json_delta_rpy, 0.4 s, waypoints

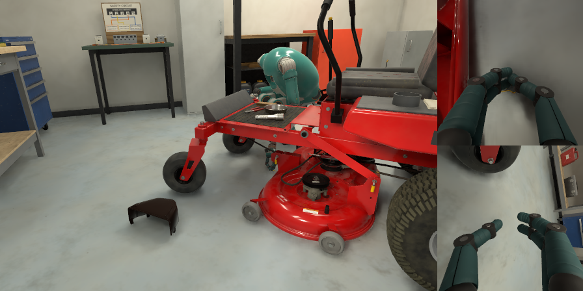R 402 -125 290, 75 35 -57, 64 -15 75, 25, tips 0 -22 145, 12 20 146, -12 20 146. L 417 574 20, 30 57 -76, 53 -77 -36, 0, tips 0 4 144, 12 -4 146, -12 -5 146. Base. Camera 1206 2274 947, -22 -90 -37, -97 24 -3

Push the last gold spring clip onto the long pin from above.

{"right": {"rotation": {"roll": 0.0, "pitch": 0.1, "yaw": 0.4}}, "left": {"position": {"x": -14.7, "y": -17.7, "z": -1.1}, "rotation": {"roll": -0.3, "pitch": 0.3, "yaw": -0.1}, "thumb": {"thumb_x": 0.0, "thumb_y": -1.7, "thumb_z": -0.8}, "index": {"index_x": 0.0, "index_y": 1.2, "index_z": -0.3}, "middle": {"middle_x": 0.0, "middle_y": 2.2, "middle_z": -1.3}}, "base": {"forward": 0.1, "left": -0.2, "turn_left": 0.0}}
